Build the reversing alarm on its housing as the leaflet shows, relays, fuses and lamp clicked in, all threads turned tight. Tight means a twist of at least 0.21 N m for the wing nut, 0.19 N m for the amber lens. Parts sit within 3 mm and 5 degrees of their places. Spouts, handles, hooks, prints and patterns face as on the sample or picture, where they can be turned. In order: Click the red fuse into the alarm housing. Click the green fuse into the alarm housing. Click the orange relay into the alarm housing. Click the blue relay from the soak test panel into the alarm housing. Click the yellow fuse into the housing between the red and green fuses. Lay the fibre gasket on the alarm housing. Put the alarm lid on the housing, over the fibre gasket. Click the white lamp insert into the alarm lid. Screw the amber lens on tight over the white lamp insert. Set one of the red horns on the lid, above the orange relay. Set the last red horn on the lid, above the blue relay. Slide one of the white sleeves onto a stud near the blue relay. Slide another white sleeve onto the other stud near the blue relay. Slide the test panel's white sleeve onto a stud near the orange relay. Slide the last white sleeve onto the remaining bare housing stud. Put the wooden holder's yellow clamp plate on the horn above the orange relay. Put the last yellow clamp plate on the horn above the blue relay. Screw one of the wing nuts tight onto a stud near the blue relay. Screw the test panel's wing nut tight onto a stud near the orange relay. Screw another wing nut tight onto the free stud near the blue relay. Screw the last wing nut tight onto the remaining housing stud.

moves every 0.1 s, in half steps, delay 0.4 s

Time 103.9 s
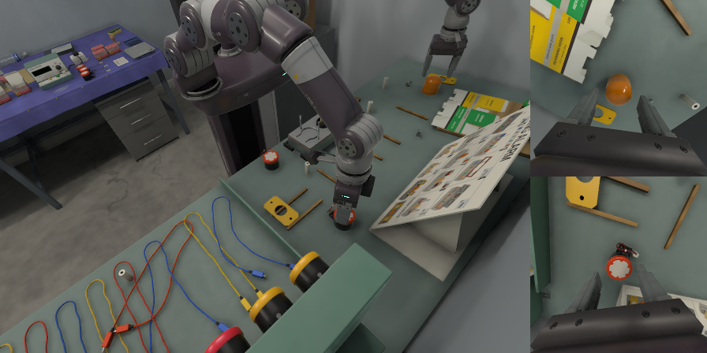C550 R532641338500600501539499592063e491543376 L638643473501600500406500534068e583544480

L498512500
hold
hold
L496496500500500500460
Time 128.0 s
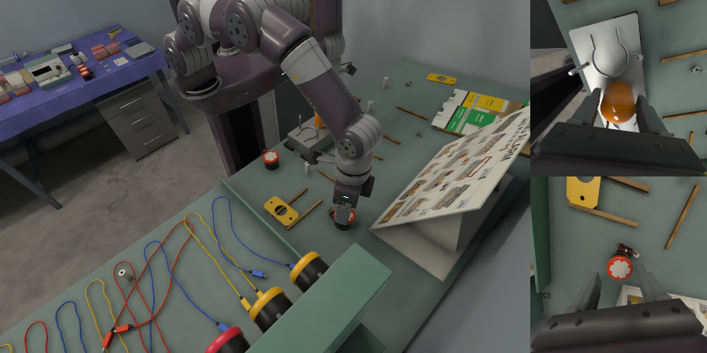C550 R532641338500600501539499592063e490544376 L530639424497600500528500404061e525515444

R500526502 L487444485500506498500
R500518502500502500460 L474456467500512498500
R498510500500502500460 L464476452502518498500
R498504500500500500460 L459492446502520498500
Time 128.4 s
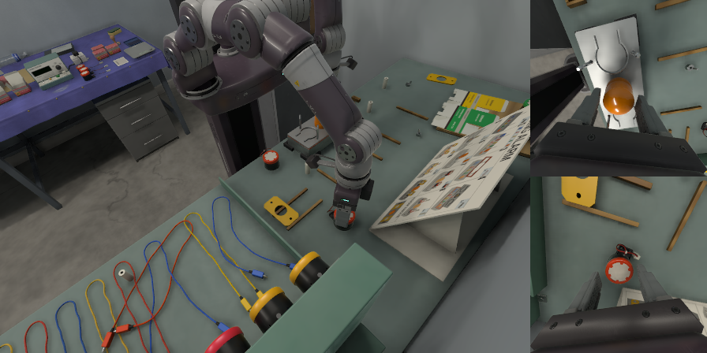C550 R532646338500600500539500592063e492547376 L530631424497600499528500404061e523508451

R498504500500500500490 L468500455500516498500
R498504500500500500490 L479500471498510500500
R498504502500500500490 L489500486498506500500
hold
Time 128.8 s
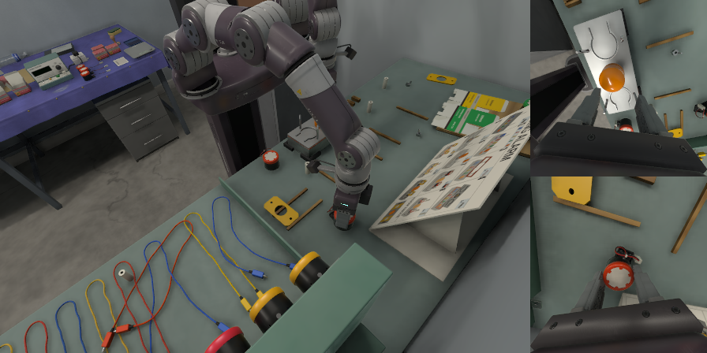C550 R532649338500600501540500592050e492549375 L524623416499600500518500402061e517507450

L500500500
hold
hold
hold
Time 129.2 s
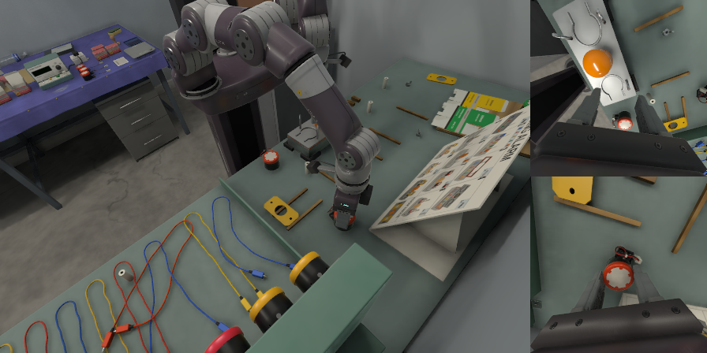C550 R532649338500600500540500592050e492549375 L520623410500600500512500401061e516508448

R498484502 L512500507500478500500
R498464508500496500500 L529500513500452500500
R500448538500476500500 L545500518500430500500
R500444576500454500500 L555502521500414500500
R501446602500436500500 L557504523500408500500
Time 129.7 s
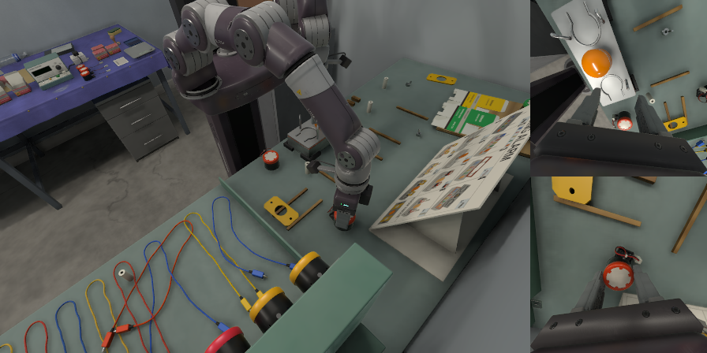C550 R532648338500600501540500592050e492548375 L522624410500600500518500402061e516508448

R499450614500428502500 L557502523500406498500
R499454616502424502500 L559502523500406498500
R500456618502424502500 L559504521500406498500
R502456618502424500500 L559506521502406498500
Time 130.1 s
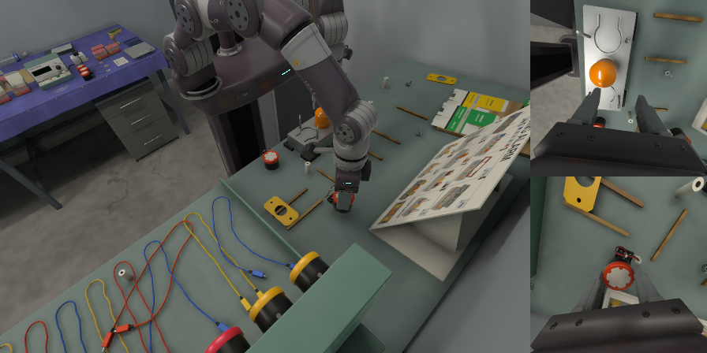C550 R532637351500600500510500600050e490534385 L533625414499600500571500430061e522508450

R500454618502424500500 L559506521502408498500
R500456618502424502500 L559508521500408498500
R499460616502424502500 L557508521500408498500
R499466612502428500500 L559510521500406498500
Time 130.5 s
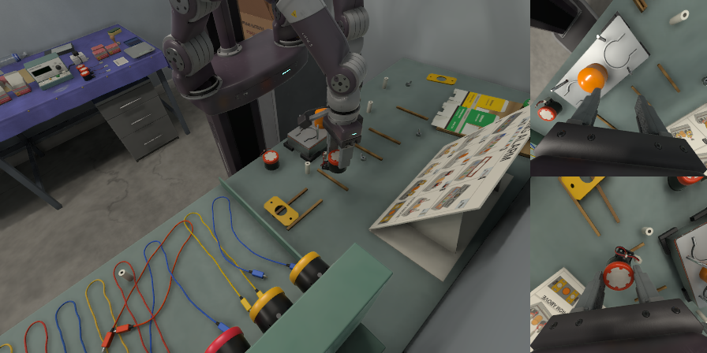C550 R532628377500600499454501589050e488521400 L546626419500600500600500494061e530509451

R499472600502436500500 L559512521500406498500
R500482576502450502500 L557512521500408500500
R498490550502468502500 L559512521500406500500
R499494524502484500500 L559512519502408498500
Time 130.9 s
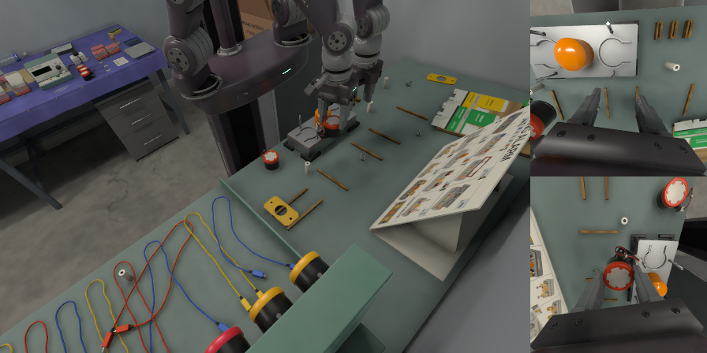C550 R532619401500600500414500551050e484513414 L559628423500600499579500561061e537511453

L557514519502408498500
L557512521502406498500
L555510521500410498500
L545508516500428498500
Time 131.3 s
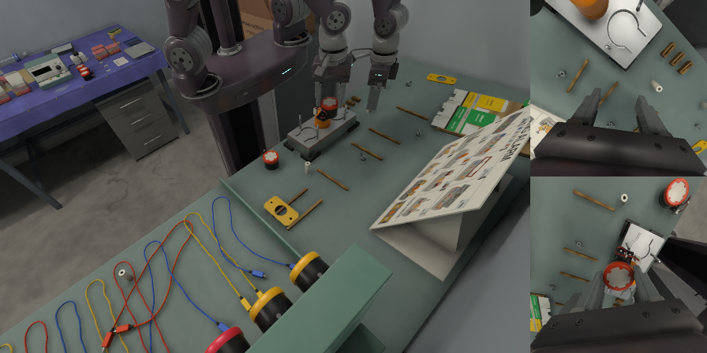C550 R532617413499600500404499526050e483511420 L573631428499600500521501598061e546515454

L531506511500450498500
L514502505500474498500
R496498500
hold
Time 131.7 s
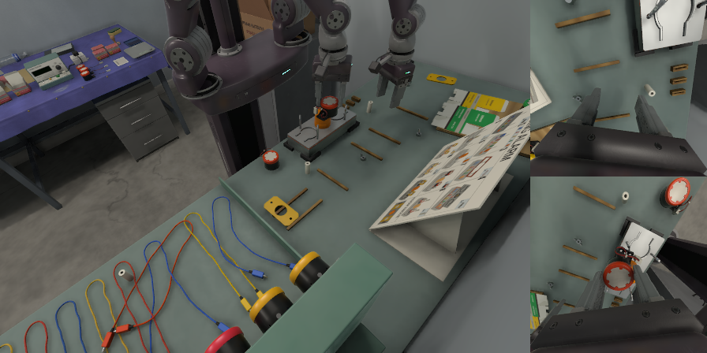C550 R532617413499600501403499526050e482511420 L585634433500600500457500590061e554518456

hold
hold
hold
hold
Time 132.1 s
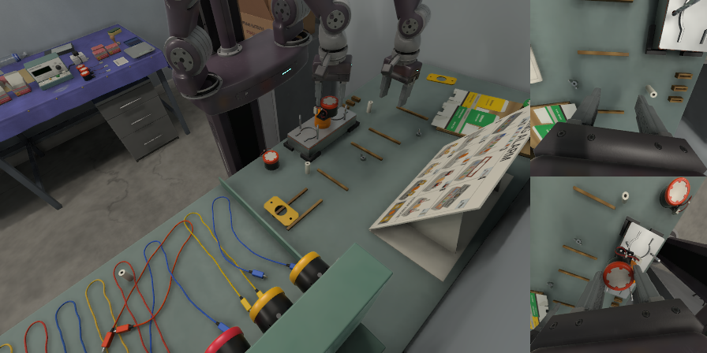C550 R532617413499600501403499526050e482511420 L587634433500600499447501585061e555519456

L496498500
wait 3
B497497500
B488488501
B478479502
B474475502
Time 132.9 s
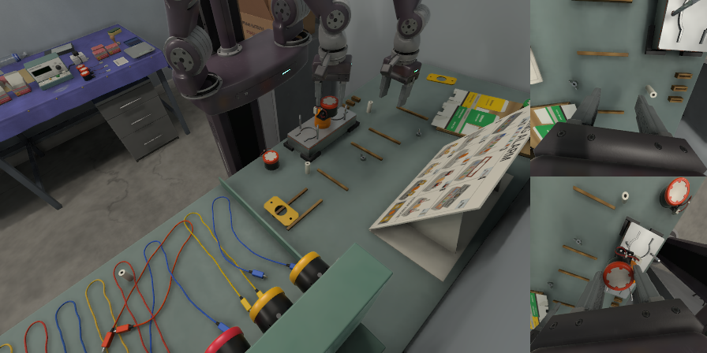C550 R532617413499600501403499526050e482511420 L587634433500600499447501585061e555519456

L488492501 B478479501
B489489500
hold
hold
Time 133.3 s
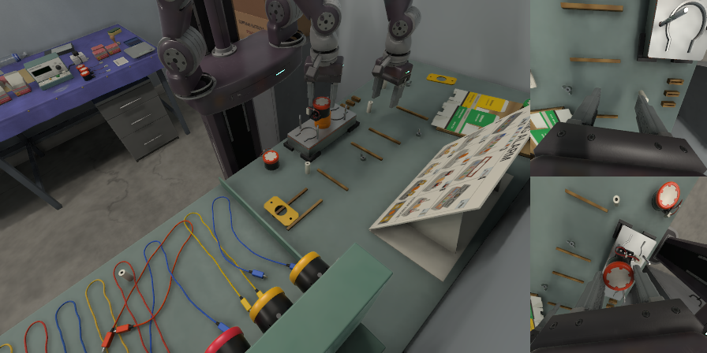C550 R521617414499600501403499526050e471511421 L576634435500600499447501585061e543519458

hold
hold
hold
hold
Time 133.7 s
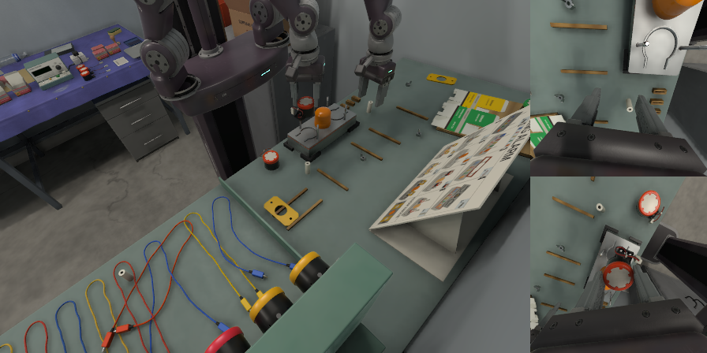C550 R517617415499600501403499526050e468511421 L572635435500600500447501585061e540519458

hold
hold
hold
R496506500
